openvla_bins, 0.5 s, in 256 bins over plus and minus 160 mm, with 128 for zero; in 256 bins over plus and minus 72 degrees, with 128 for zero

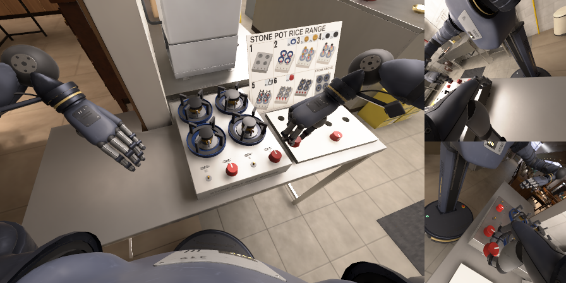R 251 -9 494, 2 58 81, -95 26 -16, 24, tips 14 27 124, 24 66 125, 6 66 125, -10 43 56, -22 42 51. L -254 31 427, -1 58 81, -85 -44 30, 96, tips 15 31 112, 21 -124 112, 4 -125 113, -12 -125 109, -29 -121 89. Base. Camera 526, 0 -58 -82

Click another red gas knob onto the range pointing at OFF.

45 158 106 129 158 170 24 128 128 128 128 128 128 128 128 128 128 128 128 128 128 128 128 128 128 128 128 128 255 128 128 128 128 128 128 128 128 128 128 128 128 128 128 128 128 128 128
